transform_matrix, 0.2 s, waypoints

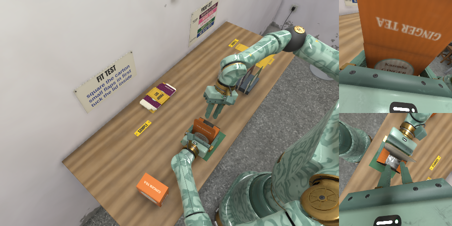R 464 98 198, -3 37 -93, 66 70 26, 24. L 464 98 67, 7 -98 -18, -100 -7 1, 103. Base. Camera 320 523 847, 36 -42 -83, -76 -65 0
right matrix: -0.751 0.660 -0.025 0.464 0.607 0.705 0.367 0.098 0.260 0.260 -0.930 0.198; gripper: 0.024
left matrix: 0.020 -0.998 0.066 0.464 -0.177 -0.068 -0.982 0.098 0.984 0.008 -0.178 0.067; gripper: 0.103
base: 0.000 0.000 0.000

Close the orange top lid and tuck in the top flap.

right matrix: -0.927 0.373 -0.035 0.466 0.324 0.843 0.429 0.112 0.190 0.386 -0.903 0.213
left matrix: 0.019 -0.998 0.065 0.464 -0.181 -0.067 -0.981 0.099 0.983 0.007 -0.182 0.066; gripper: 0.099
